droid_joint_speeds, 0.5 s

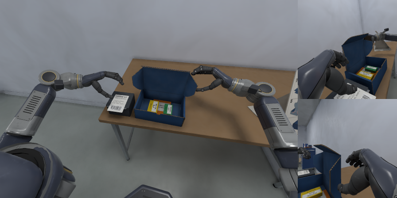R joints 42 61 -56 68 130 -60 -37, 589 -95 981, -4 87 -50, 64 41 66, 64, tips 15 7 124, 21 86 125, 4 86 125, -13 87 122, -27 89 109. L joints 82 64 -67 91 128 -69 -33, 467 260 962, 8 -71 -70, -71 45 -54, 64, tips 15 -8 125, 21 -86 126, 4 -87 126, -12 -87 122, -27 -89 109. Torso joints 445. Base. Head 13 45. Camera 112 19 1308, 68 16 -71, 23 -97 0

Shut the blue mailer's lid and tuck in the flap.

[0.01, 0.00, 0.00, 0.01, 0.00, 0.00, 0.00, 0.33, 0.000, 0.000, 0.000, 0.000, 0.000, 0.000, 0.000, 0.000, 0.000, 0.000, 0.000, 0.000, 0.000, 0.000, 0.000, -0.47, 0.06, 0.16, -0.79, 0.38, -0.32, -0.19, 0.33, 0.000, 0.000, 0.000, 0.000, 0.000, 0.000, 0.000, 0.000, 0.000, 0.000, 0.000, 0.000, 0.000, 0.000, 0.000, 0.000, 0.000, 0.000, 0.000, 0.00, 0.00]
